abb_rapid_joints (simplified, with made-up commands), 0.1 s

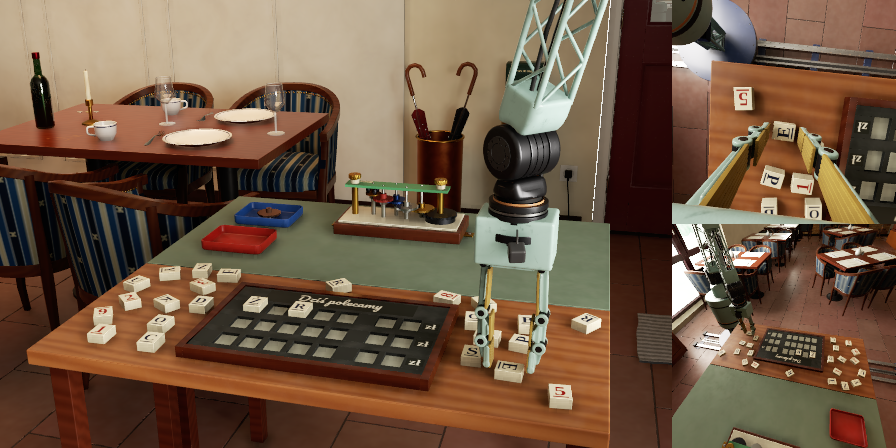R joints 42 31 130 1 19 49, 454 -376 43, 0 1 -100, 100 -4 0, 56. Torso joints 12. Base. Camera 351 854 690, 29 -90 -33, -95 -30 -2
MoveAbsJ [41.8,31.1,130.2,1.3,18.9,49.2], v10, fine, tool0;
g_MoveTo 55.9;
Set_torso [11.5];
Set_base [0.0,0.0,0.0];

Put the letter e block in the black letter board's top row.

MoveAbsJ [41.7,32.0,130.6,1.3,17.5,49.2], v80, fine, tool0;
Set_base [-0.1,0.1,0.0];
